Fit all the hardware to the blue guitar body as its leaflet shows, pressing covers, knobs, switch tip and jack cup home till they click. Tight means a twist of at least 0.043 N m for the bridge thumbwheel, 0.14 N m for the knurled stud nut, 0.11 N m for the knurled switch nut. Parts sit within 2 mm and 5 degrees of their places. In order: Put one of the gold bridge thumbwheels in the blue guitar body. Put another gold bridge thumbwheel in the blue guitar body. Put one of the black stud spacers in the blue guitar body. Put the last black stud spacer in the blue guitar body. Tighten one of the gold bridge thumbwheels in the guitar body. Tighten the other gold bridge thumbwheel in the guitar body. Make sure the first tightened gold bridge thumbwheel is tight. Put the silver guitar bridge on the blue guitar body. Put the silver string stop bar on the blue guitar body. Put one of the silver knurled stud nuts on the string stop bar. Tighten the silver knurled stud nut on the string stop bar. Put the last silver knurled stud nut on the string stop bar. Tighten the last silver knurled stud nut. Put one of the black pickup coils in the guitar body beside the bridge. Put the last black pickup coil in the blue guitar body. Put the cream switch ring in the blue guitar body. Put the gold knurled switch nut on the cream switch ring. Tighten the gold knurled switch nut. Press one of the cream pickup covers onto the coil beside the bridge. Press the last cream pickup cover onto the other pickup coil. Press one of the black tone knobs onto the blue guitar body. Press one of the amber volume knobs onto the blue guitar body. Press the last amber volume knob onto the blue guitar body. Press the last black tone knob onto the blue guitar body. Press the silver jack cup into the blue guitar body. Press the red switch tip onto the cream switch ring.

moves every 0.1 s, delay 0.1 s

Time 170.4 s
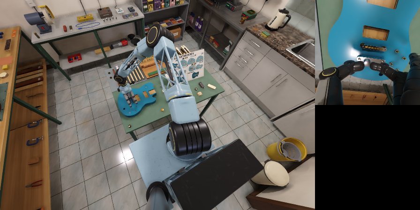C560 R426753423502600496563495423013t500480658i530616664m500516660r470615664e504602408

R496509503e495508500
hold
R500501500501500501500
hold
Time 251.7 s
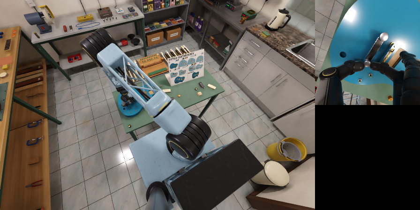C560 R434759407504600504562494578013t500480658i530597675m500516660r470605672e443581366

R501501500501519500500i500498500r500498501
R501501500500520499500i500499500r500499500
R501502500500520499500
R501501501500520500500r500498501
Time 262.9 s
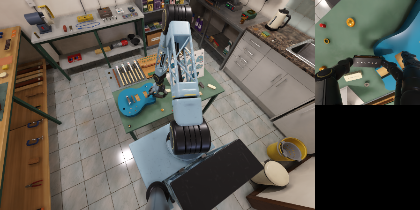C560 R497754425498600500405498532077t500447676i530601674m500548678r470598674e512573401

R430499502500532500500
R430500501500532500500e445508487
R431501501500532500500
R440504501501528500500
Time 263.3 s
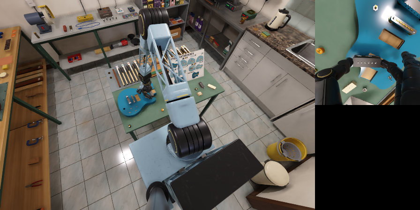C560 R468754426499600501430499572077t500447676i530601674m500548678r470598674e489575395

R451509501501523501500
R469512500501515501500
R485512501500507501500
R496508500500502500500
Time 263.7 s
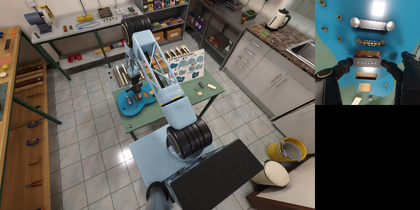C560 R450758426499600501454498589077t500447676i530601674m500548678r470598674e477581392

hold
hold
hold
hold
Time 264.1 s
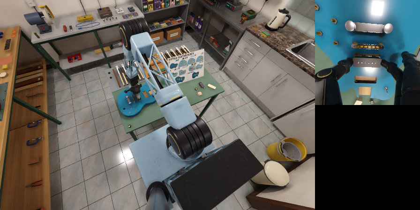C560 R450759426499600501455499589077t500447676i530601674m500548678r470598674e476582392

hold
R500500500500501500500
hold
R500501500
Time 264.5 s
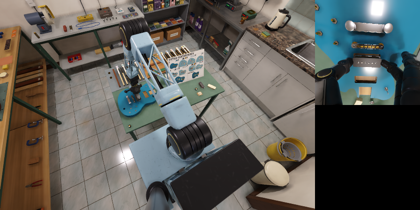C560 R450759426499600501455499589077t500447676i530601674m500548678r470598674e476582392

R500502500
R500502500
R500501500
R500501500
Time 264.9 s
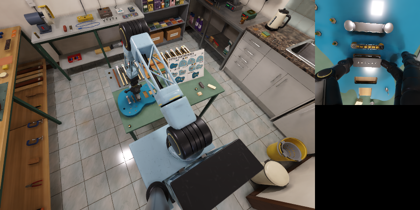C560 R450760426499600501455499589077t500447676i530601674m500548678r470598674e476583392

hold
R500501500
R500501500
R501502500
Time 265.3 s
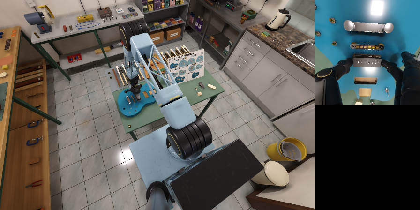C560 R450761426499600501455499589077t500447676i530601674m500548678r470598674e475583392

hold
R500501500
hold
hold
hold
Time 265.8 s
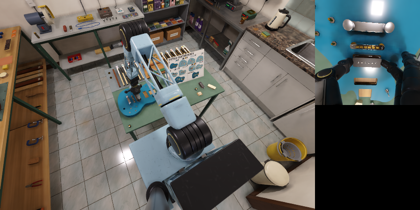C560 R450761426499600501455499589077t500447676i530601674m500548678r470598674e475584392

R501499500
hold
R500498500501500500500
R500499499502499500500
hold
R500501499
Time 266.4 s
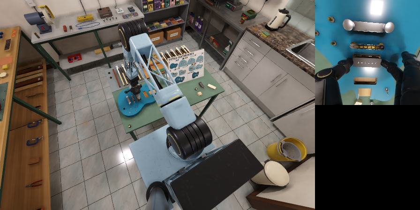C560 R450761426499600503454497589077t500447676i530601674m500548678r470598674e474583392

hold
R500499500
hold
hold
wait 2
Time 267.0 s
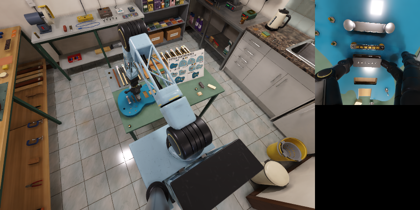C560 R450761426499600503454497589077t500447676i530600674m500548678r470598674e474583392

R500500500
Ri500499500m500492499r500499501
Rt500503500m500497500
Rt500499500i500501500m500501500r500500499
Ri500501500r500500499
hold
Rt500498500m500501500r500501500
Rt500497500i500506496m500504500r500508497
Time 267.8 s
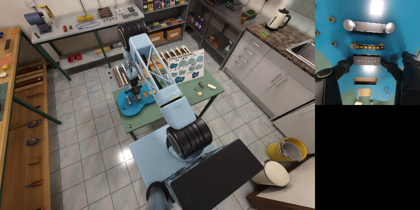C560 R450761426499600503454497589079t500447676i530602674m500549678r470598674e474583392

Rt500496500
Rr500506497
Ri500504498m500502500r500503498
Rt500500499i500510493r500510493
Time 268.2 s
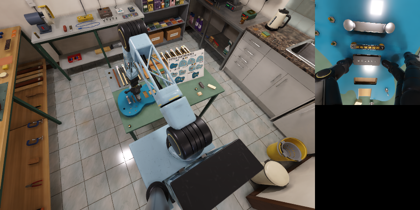C560 R450761426499600503454497589086t500443676i530607670m500553678r470605671e474583392

Rt500501500i500512491r500514491
Ri500511492r500513491
Ri500509493r500510492
Ri500506495
